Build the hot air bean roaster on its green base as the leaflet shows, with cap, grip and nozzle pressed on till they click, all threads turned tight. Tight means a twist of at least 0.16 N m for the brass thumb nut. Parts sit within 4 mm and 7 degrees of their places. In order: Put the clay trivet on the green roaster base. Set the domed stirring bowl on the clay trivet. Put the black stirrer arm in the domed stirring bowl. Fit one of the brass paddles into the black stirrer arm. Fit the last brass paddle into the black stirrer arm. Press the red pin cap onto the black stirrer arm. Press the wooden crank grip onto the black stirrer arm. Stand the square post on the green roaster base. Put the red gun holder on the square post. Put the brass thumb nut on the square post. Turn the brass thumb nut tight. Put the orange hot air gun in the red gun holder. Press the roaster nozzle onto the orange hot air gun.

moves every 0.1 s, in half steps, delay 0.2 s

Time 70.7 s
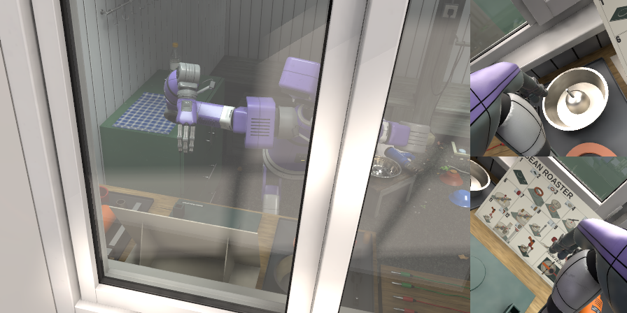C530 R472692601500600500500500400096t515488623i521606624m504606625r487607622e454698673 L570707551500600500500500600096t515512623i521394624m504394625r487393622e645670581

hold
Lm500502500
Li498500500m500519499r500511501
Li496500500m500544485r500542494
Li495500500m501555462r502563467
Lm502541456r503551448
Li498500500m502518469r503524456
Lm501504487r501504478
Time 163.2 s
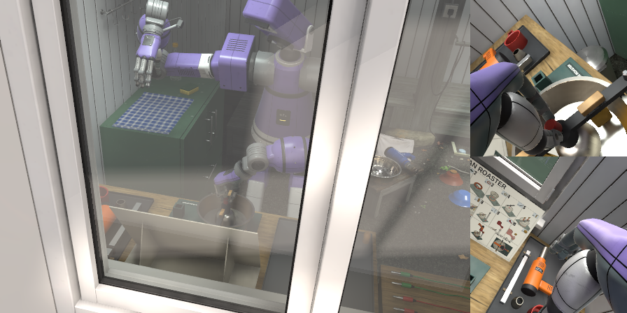C530 R438649628500600500478500402096t515488623i521606624m504606625r487607622e432661693 L503737583502600498594498466004t516466624i516438625m506455563r490457556e597678580

L502506501m500499499
L500508500r500500499
L500510500
L500512500
L500516500
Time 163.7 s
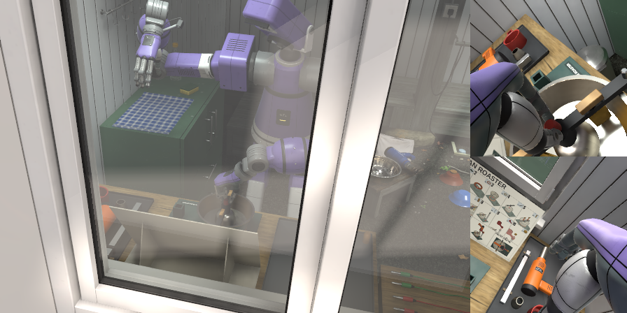C530 R438649628500600500478500402096t515488623i521606624m504606625r487607622e432661693 L504739583501600498594498466003t517465624i515439625m506455563r490457556e597678580

L500516500499500497500
L502516501
hold
hold
L503512499
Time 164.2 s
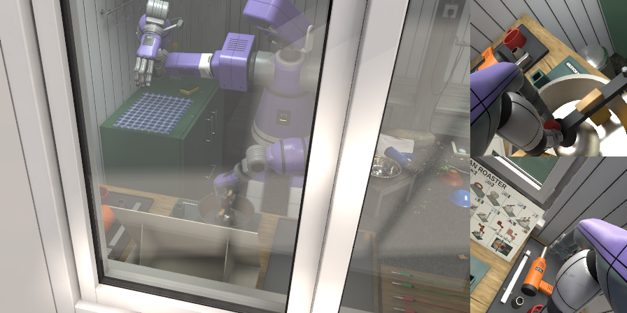C530 R438649628500600500478500402096t515488623i521606624m504606625r487607622e432661693 L503740583502600498594498466003t516466624i516440625m506455562r490457556e597679580

L503508499
L503502499
L503498499
L503496499
L500494500
L500494500
hold
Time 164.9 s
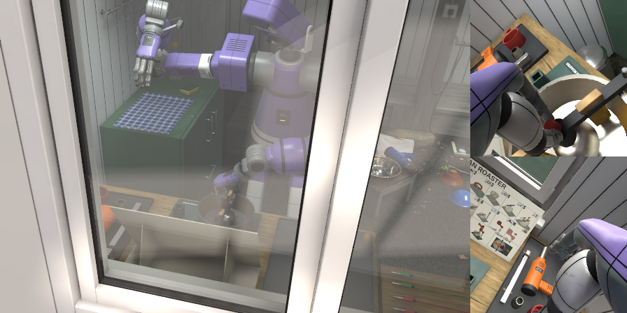C530 R438649627500600500478500402096t515488623i521606624m504606625r487607622e432661693 L504739583502600498594497466004t516466624i516440625m506455562r490457556e597679580

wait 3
Lt502467484i506530485
L500498500t503462480i507535481
L500500500t503461480
L500502500
Li507536480
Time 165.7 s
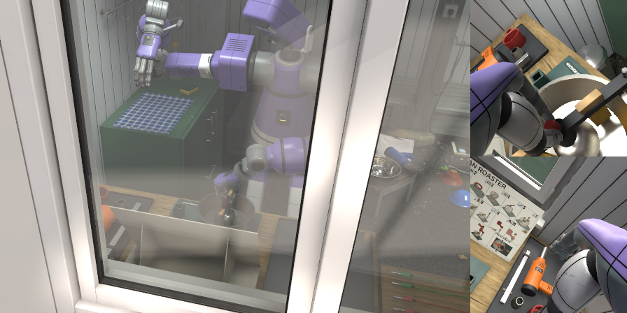C530 R438649627500600500478500402096t515488623i521606624m504606625r487607622e432661693 L504739583502600498594497466003t516465624i516440625m506455562r490457556e597678580

L500502500t503470486i505528487
Lt501489497i501510497
Lt500501500i500499500
Lt500501500i500499500
Lt500501500i500498500
Lt500502500i500498500
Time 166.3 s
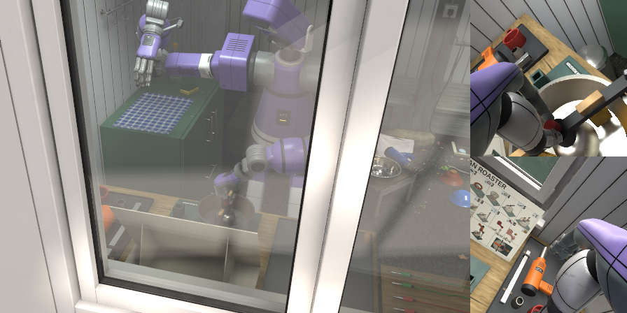C530 R438649628500600500478500402096t515488623i521606624m504606625r487607622e432661693 L503739583502600498594497466006t515467625i516438625m506455562r490457556e597679580

Lt500507500i500495500m500500502r500501502
Lt500511499i500491500m500503504r500501505
Lt500508499i500493500m500501504r500503506
Lt500504500i500498500m500502508r500502506
Lm500500506r500501505
L500494500m500500506r500500504
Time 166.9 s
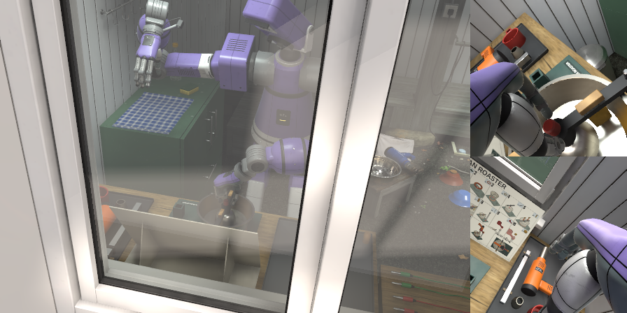C530 R438649628500600500478500402096t515488623i521606624m504606625r487607622e432661693 L504739583502600498594497466019t515477624i516429625m506456566r490459561e597679580

L500484500t500499500i499500500m500500502
L500470500m500500502
L500460500
L500460500e504474491
L500468500
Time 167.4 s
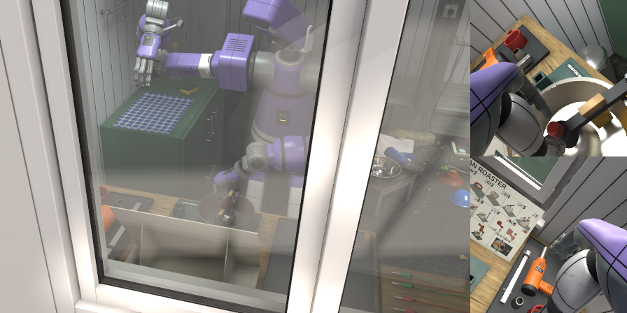C530 R438649628500600500478500402096t515488623i521606624m504606625r487607622e432661693 L503735583502600497594497466018t515477624i515430625m507457573r490460566e597676579

L502484501
L500494500
hold
hold
L516500498500502500500t500503500i500497500
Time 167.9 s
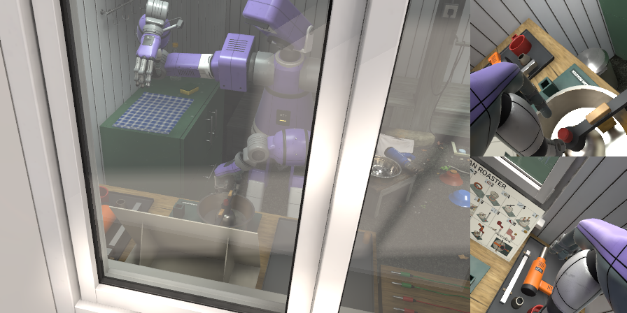C530 R438649628500600500478500402096t515488623i521606624m504606625r487607622e432661693 L504729583502600498594497466019t515477624i515430625m507457574r490460566e598673578

L535500497
L565498492502502501500
L589498491502504501500
L605500489e598492511
L606502487500504500500e598490518
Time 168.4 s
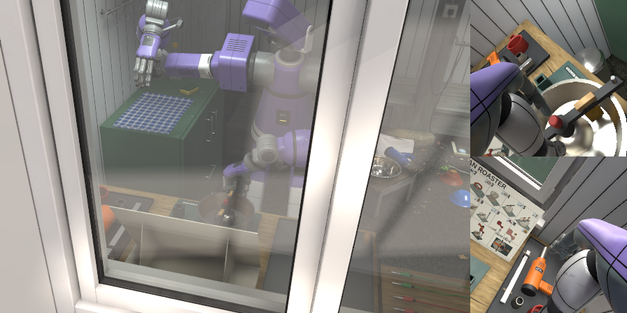C530 R438649628500600500478500402096t515488623i521606624m504606625r487607622e432661693 L514729582502600498594498465023t515480624i515427625m507457574r490460566e605673578

L609502487501506498500e596492524
L610504488503506499500e594494532
L610506485e590492537
L610506485500504500500
L613508487501506498500
